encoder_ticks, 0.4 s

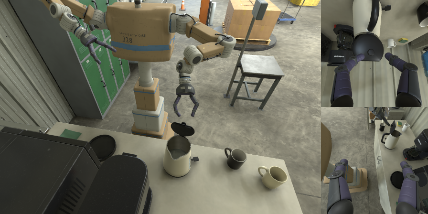R joints 148 46 -139 130 -9 22 -166, 333 -93 1377, 12 76 -64, 99 -13 3, 126, tips 0 -74 146, 0 74 147. L joints 74 58 -79 117 -65 -54 56, 512 364 1200, 75 15 -64, -21 98 -2, 50, tips 0 34 146, 0 -33 146. Torso joints 743. Camera 1060 368 1780, -69 -17 -70, -21 98 -2
3727,2573,464,3528,1945,2297,158,126,0,-74,146,0,74,147,2891,2707,1153,3375,1312,1436,2680,50,0,34,146,0,-33,146,743

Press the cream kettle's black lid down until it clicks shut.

3727,2572,464,3527,1945,2298,158,126,0,-74,146,0,74,147,2884,2712,1148,3370,1338,1437,2642,50,0,34,146,0,-33,146,743
